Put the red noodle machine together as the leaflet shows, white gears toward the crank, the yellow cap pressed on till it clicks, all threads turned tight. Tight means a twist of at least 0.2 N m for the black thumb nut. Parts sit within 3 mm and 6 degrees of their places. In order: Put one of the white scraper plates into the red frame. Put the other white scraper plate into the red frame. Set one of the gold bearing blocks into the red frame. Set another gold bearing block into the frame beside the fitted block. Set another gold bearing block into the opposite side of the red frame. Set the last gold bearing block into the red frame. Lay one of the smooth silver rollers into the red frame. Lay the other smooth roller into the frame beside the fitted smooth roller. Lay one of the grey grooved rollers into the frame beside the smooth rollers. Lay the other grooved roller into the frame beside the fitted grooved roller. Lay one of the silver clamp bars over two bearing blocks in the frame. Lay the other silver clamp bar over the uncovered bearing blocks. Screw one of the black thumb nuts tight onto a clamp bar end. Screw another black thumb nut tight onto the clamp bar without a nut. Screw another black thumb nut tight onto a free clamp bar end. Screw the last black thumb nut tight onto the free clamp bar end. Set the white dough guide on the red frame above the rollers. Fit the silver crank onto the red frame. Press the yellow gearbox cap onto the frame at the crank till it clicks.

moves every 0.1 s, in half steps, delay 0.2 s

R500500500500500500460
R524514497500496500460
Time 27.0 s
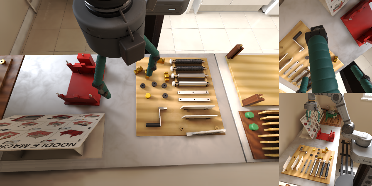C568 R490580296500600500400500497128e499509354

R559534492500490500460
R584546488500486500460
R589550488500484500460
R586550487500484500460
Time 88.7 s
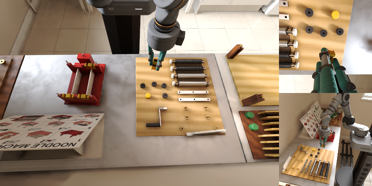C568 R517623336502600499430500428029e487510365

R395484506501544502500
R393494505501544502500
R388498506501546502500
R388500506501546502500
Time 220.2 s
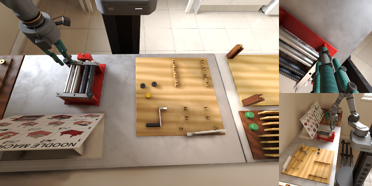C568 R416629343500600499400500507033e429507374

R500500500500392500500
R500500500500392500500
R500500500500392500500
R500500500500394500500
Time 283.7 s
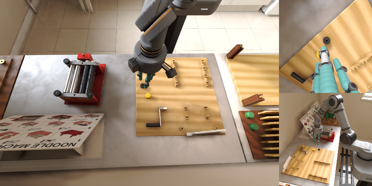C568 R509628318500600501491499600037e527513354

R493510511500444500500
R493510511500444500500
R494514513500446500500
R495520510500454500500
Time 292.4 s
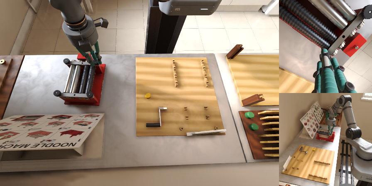C568 R451628341500600500404500527024e487519370

R499502503500606500500
R499502503500606500500
R499502503500606500500
R499502503500608500500
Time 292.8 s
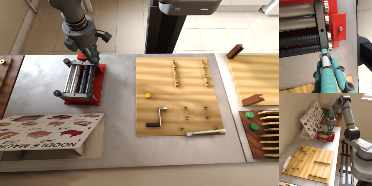C568 R451628341500600500445500583024e488519369

R499502503500608500500
R499502503500608500500
R501502502500608500500
R501502502500608500500
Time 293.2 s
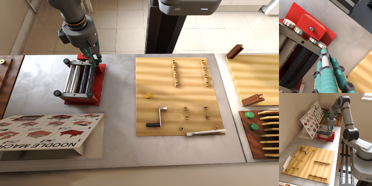C568 R451628341500600500532500595024e490520368

R499502503500606500500
R499502503500606500500
R499502503500608500500
R501502502500608500500
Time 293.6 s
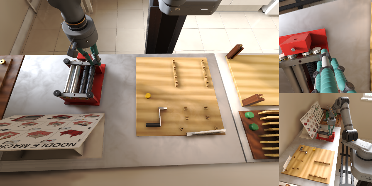C568 R451628341500600499591500542024e492521367

R501502502500606500500e499502498
R501502502499606498500
R499502503499600498500
R501502502502562499500
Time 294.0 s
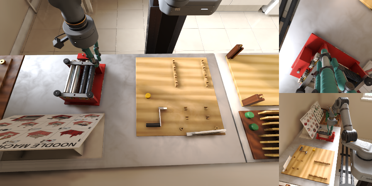C568 R451628341499600499593500463024e493522366

hold
R499502503500504500500
hold
hold
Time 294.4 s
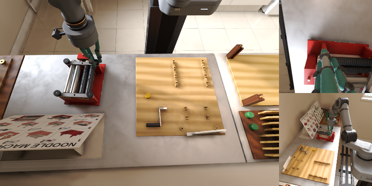C568 R451628341500600499573500432024e493523366

R501502502502500499510
R501502502502492499509
R500502500500456500500
R499498498500418500500
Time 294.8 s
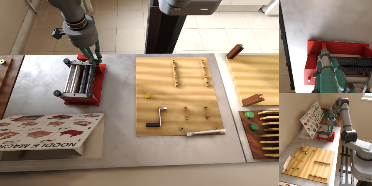C568 R451629341500600499573500431027e493523366

R500498500500400500500
R500500500500398500500
R500500500500398500500
R500500500500398500500
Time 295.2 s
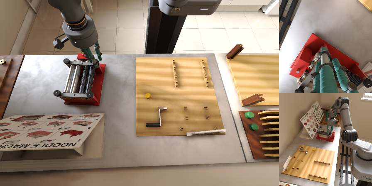C568 R451629342500600500599500485033e492522366

R500500500500398500500
R500500500500398500500
R500500500499398498500
R500500500499398498500
